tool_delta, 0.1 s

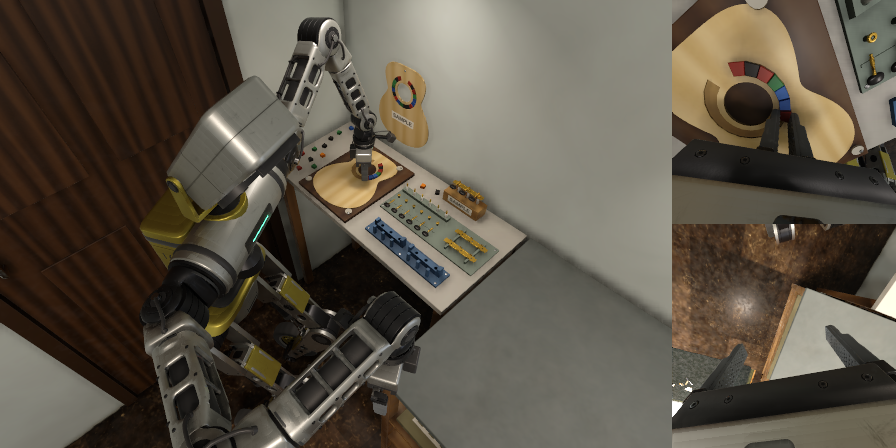R 38 729 265, 0 100 0, 31 0 95, 110. L 24 927 995, -1 100 -9, -9 -9 -99, 13. Base. Camera 950, -6 76 65, 100 8 0

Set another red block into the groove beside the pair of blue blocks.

R500500500 L501499502500500500487 B500500500
